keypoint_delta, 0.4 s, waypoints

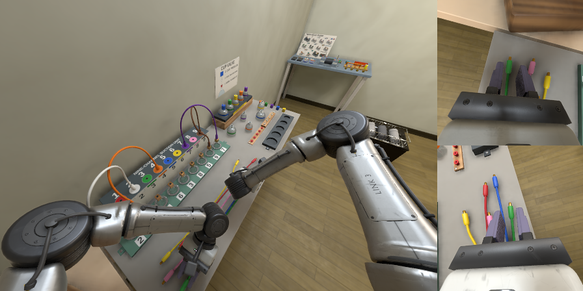R 161 558 347, 55 58 60, 74 0 -67, 25. L -87 561 18, -41 59 -69, -86 0 51, 27. Base. Camera 609, 0 73 69, 100 0 0

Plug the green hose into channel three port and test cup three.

R517526514507500495499500501 L490528483499499499498498499 B500500500
